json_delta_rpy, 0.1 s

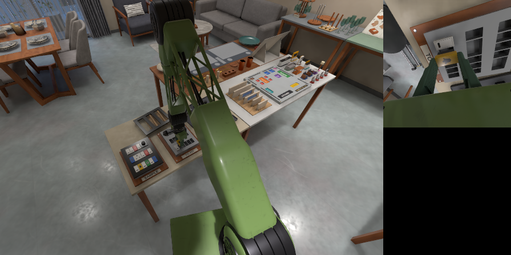R 681 134 80, 0 0 -100, 92 39 0, 44. Head -11 49. Camera 17 181 987, 65 -12 -75, -18 -98 0

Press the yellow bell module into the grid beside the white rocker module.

{"arm": {"position": {"x": 0.0, "y": 0.1, "z": 0.0}, "grip": 0.35}}
